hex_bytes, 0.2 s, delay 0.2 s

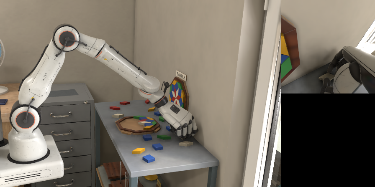R 220 610 1384, 21 94 28, 80 0 -60, 8, tips 25 44 155, 25 84 157, 9 62 94, -14 58 84, -30 58 76. Base. Camera 618, 1 28 96, 100 -3 0

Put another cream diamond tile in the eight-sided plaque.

81B7FA797800800800FFF8008008008008008008008047F27FD8127F7800800800800800800
